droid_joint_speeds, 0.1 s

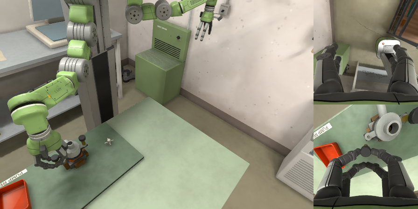R joints 61 13 32 63 126 139 11, 312 -621 127, -1 1 -100, 59 81 0, 20, tips 19 -18 147, 18 18 147, -18 6 142, -18 -6 143. L joints 39 -7 93 32 108 162 158, 418 474 287, 0 0 -100, 0 -100 0, 126, tips 18 74 147, 18 -74 147, -18 -74 147, -18 74 147. Torso joints 808. Base. Camera 775 -781 745, -35 67 -65, 85 52 8

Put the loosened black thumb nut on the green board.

[-0.03, 0.49, -0.58, -0.37, 0.49, -0.75, 0.33, 0.96, 0.000, 0.000, 0.000, 0.000, 0.000, 0.000, 0.000, 0.000, 0.000, 0.000, 0.000, 0.000, 0.01, -0.01, 0.00, 0.00, 0.00, 0.00, -0.01, 0.00, 0.000, 0.000, 0.000, 0.000, 0.000, 0.000, 0.000, 0.000, 0.000, 0.000, 0.000, 0.000, 0.000, 0.000, 0.000, 0.00]
